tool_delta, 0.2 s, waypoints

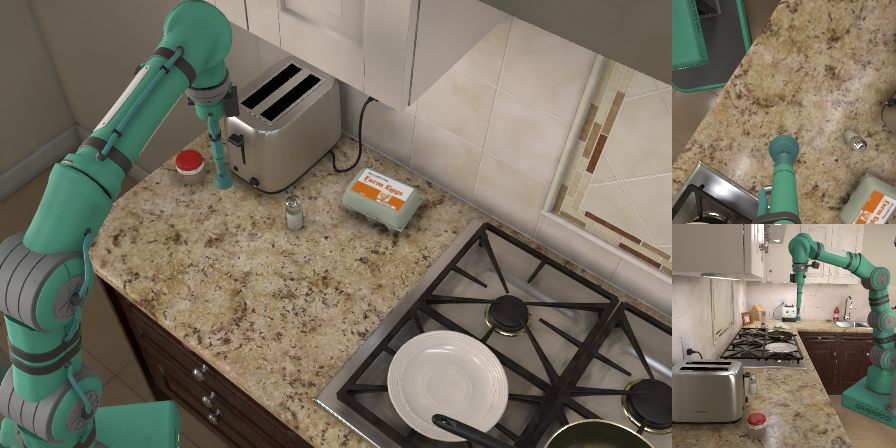R -191 936 818, -1 100 0, -11 0 99, 40. Camera 1264, 0 79 61, 100 0 0

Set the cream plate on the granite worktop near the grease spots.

R462468522500499500500
